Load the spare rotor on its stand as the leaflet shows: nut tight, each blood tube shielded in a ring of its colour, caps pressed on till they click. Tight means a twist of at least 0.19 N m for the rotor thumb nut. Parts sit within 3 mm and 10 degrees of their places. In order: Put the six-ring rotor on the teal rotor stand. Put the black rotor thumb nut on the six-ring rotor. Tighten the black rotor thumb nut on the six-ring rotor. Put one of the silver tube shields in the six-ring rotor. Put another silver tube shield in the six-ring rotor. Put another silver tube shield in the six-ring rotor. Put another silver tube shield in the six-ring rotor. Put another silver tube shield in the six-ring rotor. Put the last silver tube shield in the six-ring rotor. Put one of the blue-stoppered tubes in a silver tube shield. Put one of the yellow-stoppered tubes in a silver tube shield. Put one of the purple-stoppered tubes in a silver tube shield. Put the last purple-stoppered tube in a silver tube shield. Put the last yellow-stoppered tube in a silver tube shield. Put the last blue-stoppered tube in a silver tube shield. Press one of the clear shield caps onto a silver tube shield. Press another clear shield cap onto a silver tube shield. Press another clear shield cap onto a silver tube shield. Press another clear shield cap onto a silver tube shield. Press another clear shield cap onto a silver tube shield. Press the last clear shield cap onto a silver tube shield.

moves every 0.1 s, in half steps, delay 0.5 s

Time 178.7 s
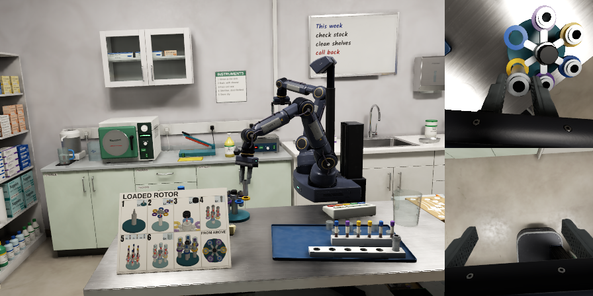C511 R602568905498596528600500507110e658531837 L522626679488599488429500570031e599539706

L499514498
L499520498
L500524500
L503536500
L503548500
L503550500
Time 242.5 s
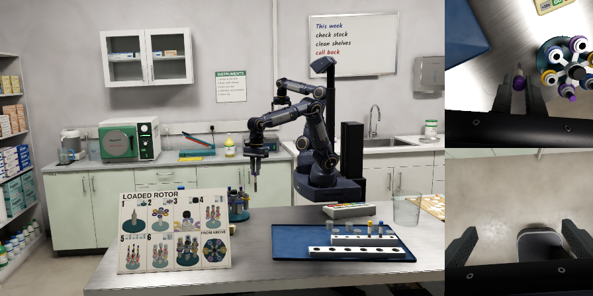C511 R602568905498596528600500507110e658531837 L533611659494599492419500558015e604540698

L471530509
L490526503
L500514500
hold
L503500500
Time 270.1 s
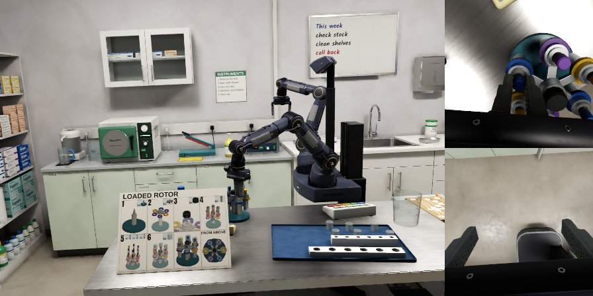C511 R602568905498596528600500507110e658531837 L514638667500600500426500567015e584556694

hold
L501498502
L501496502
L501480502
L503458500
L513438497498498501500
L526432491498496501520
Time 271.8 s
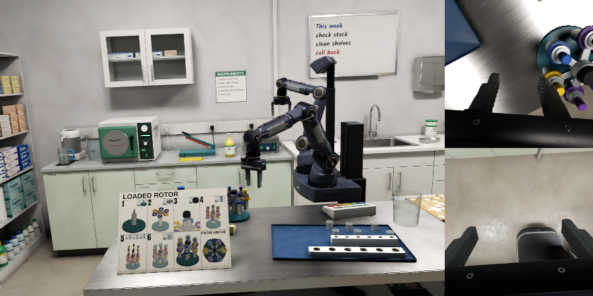C511 R602568905498596528600500507110e658531837 L534626660500600500420500561050e601543694

L602518466499488498500
L602518466500488500500
L599518466500488500500
L599518466500488500500
L601518468500488500500
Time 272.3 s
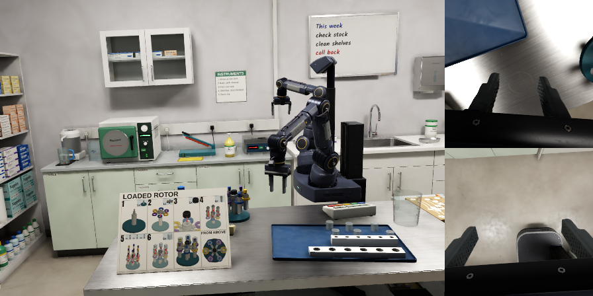C511 R602568905498596528600500507110e658531837 L561632651500600501414499551050e616538694

L601520468500488500500
L596526469499488498500
L588538471499488498500
L564552480
L538558489500496500500
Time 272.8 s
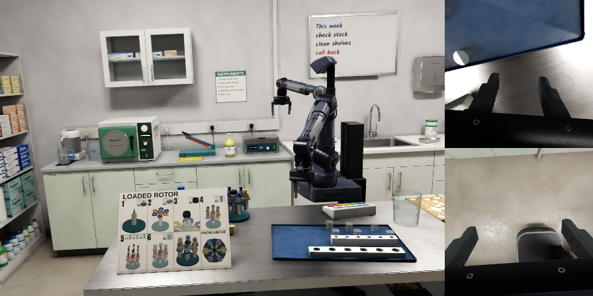C511 R602568905498596528600500507110e658531837 L585636642500600500409500542050e625535695

L516548494
L506534498
L501516502
hold
hold
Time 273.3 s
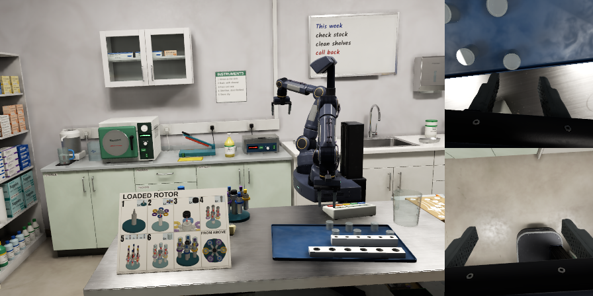C511 R602568905498596528600500507110e658531837 L610644634500600500405500532050e626537692

hold
hold
hold
L498498501
hold
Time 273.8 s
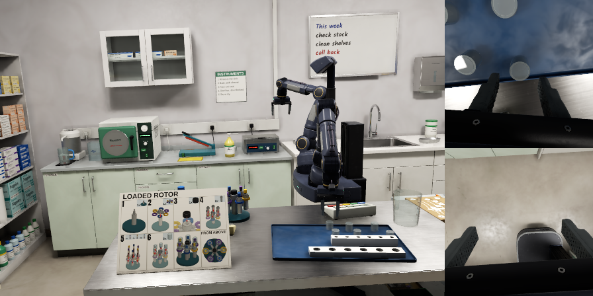C511 R602568905498596528600500507110e658531837 L613654633500600500405500531050e623540687

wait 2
L500516500
L500532500
L500542500
L500542500
L500536500
L501526502
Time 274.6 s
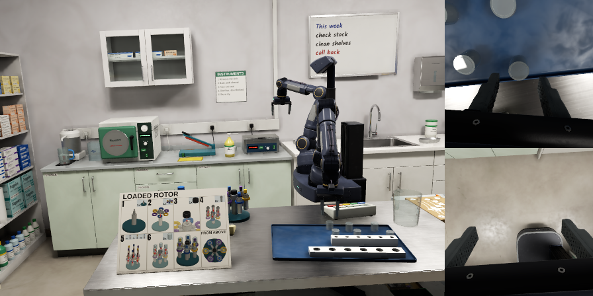C511 R602568905498596528600500507110e658531837 L613654632500600500405500531050e623540687

L501512502
hold
hold
L500498500500500500460
L501500502500500500460
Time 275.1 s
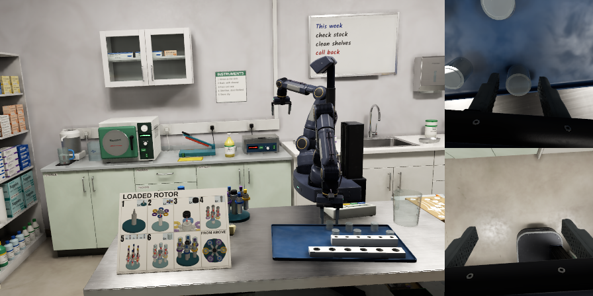C511 R602568905498596528600500507110e658531837 L613664632500600500405500531050e619545682

L501500502500500500460
hold
L500498500500500500460
L500498500500500500468
hold
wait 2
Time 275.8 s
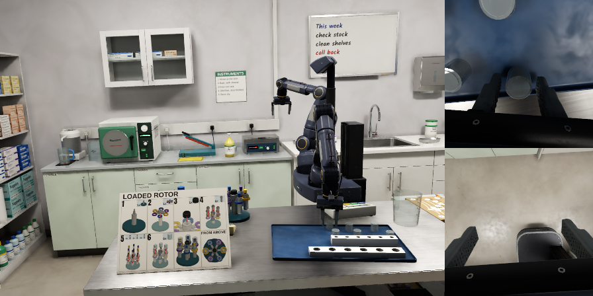C511 R602568905498596528600500507110e658531837 L613666632500600500405500531038e618546681

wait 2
L500480503
L498456504
L492430506
L481416511500504500500
L463410521500506500500
L446420532502508499500
L430438541500512500500
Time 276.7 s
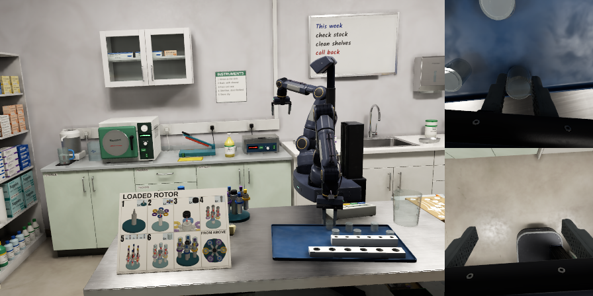C511 R602568905498596528600500507110e658531837 L613665632500600500405500531031e619545681

L418458545500514500500
L411472549500514500500
L409478550500516500500
L408480552500516500500
L408480552501516502500
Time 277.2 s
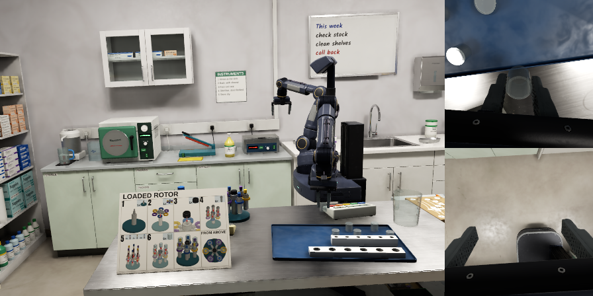C511 R602568905498596528600500507110e658531837 L607646636500600500406500533031e626536694

L408480552501514502500
L408480552500514500500
L410480552500516500500
L410480552501516502500
L411482549501516502500
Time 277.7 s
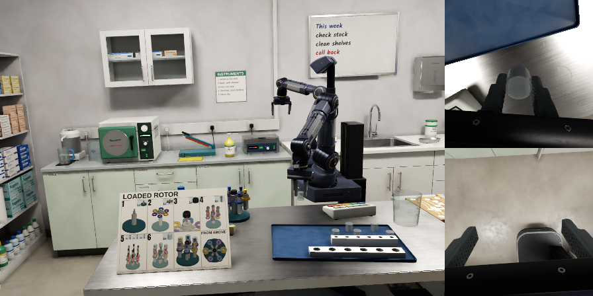C511 R602568905498596528600500507110e658531837 L581635650500600499412501547031e626534698

L409482550500514500500
L409480550500514500500
L412480551500516500500
L409480553501516502500
L408480552501516502500e439526505
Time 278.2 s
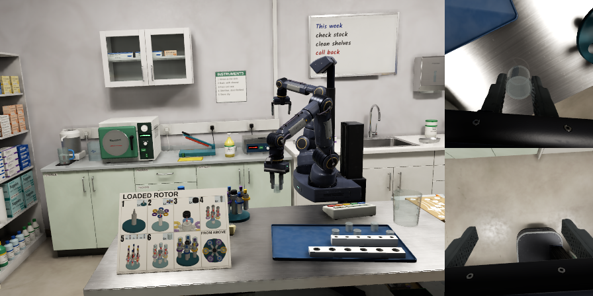C511 R602568905498596528600500507110e658531837 L556630664500600500419500559031e618536697

L411480549498514501500e437530506
L409480550498514501500e431534514
L415484548500514500500
L422490544501514502500
L439510536501512502500
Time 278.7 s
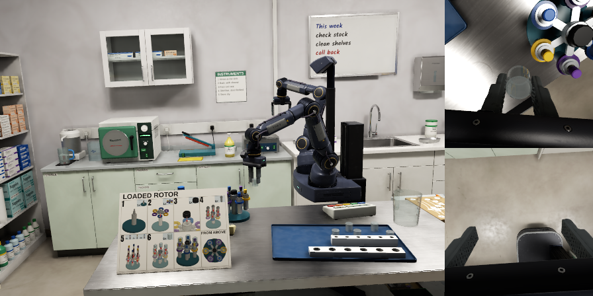C511 R602568905498596528600500507110e658531837 L532625678501600500429500570031e602541699

L460530523498508501500
L481536511
L494528502
L503516500501500502500
L503504500
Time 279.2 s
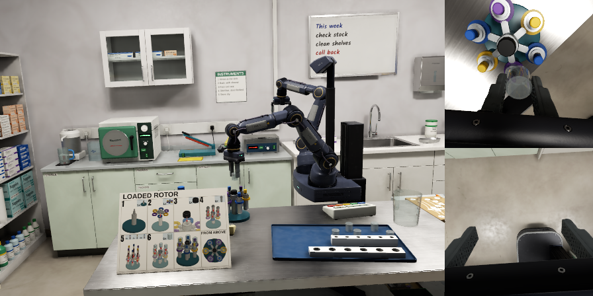C511 R602568906498596528600500507110e658530837 L508621691501600500438500579031e584550703

hold
hold
hold
hold
hold
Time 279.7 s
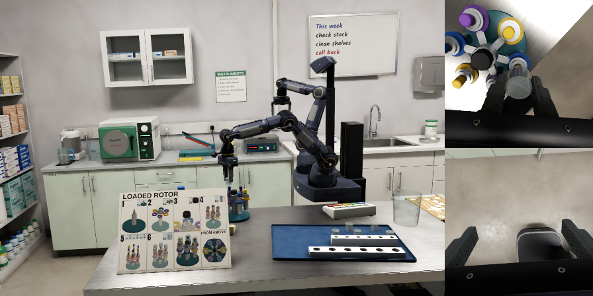C511 R602568906498596528600500507110e658530837 L502628694500600499441501581031e579555704

L504498499
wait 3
L502512499
L503524497
L504532499
L503530500
L501524502
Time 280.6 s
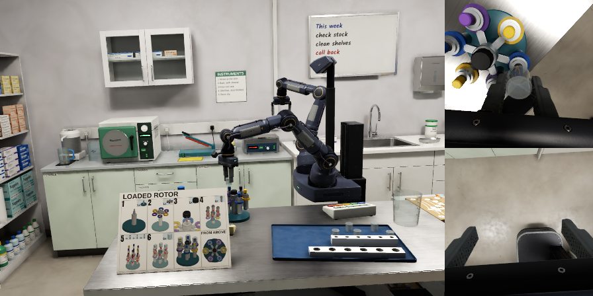C511 R602568905498596528600500507110e658530837 L502628694500600500441500581031e579554704

L503516500
L503508500
L503506500
hold
hold
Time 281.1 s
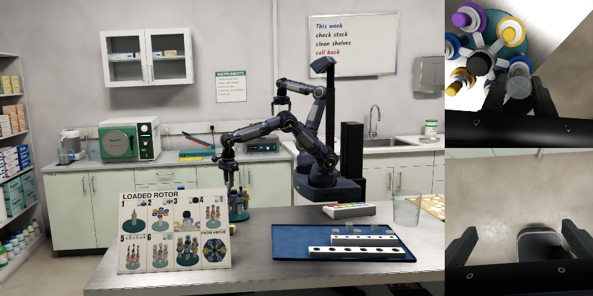C511 R602568905498596528600500507110e658530837 L502635694500600500441500581031e578556703

L500502500
L499500498
L500500497
L503500497
L506500498
